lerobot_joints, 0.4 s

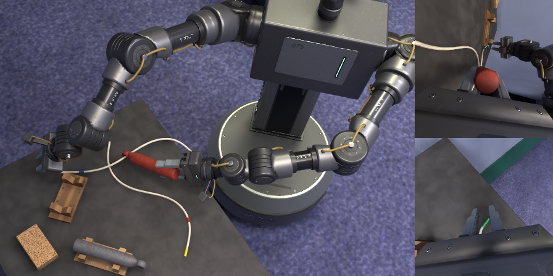R joints -63 140 15 58 -59 16 -1, 558 -723 31, -1 -52 -85, -95 -25 17, 24. L joints 84 -18 -94 60 -15 8 -16, 524 -372 86, 5 -94 -33, -14 -33 93, 35. Torso joints 561. Camera 1231 -226 1524, -50 -2 -86, -19 98 8
{"right_j1.pos": -62.8, "right_j2.pos": 140.1, "right_j3.pos": 14.6, "right_j4.pos": 58.3, "right_j5.pos": -59.1, "right_j6.pos": 15.8, "right_j7.pos": -1.3, "right_grip.pos": 22, "left_j1.pos": 83.7, "left_j2.pos": -17.5, "left_j3.pos": -94.5, "left_j4.pos": 59.8, "left_j5.pos": -14.5, "left_j6.pos": 7.8, "left_j7.pos": -16.0, "left_grip.pos": 32, "t1.pos": 560.7}

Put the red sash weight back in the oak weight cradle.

{"right_j1.pos": -49.9, "right_j2.pos": 133.5, "right_j3.pos": 22.4, "right_j4.pos": 65.7, "right_j5.pos": -66.5, "right_j6.pos": 22.6, "right_j7.pos": 4.0, "right_grip.pos": 51, "left_j1.pos": 83.3, "left_j2.pos": -17.1, "left_j3.pos": -94.1, "left_j4.pos": 60.5, "left_j5.pos": -13.7, "left_j6.pos": 7.6, "left_j7.pos": -16.1, "left_grip.pos": 0, "t1.pos": 560.5}
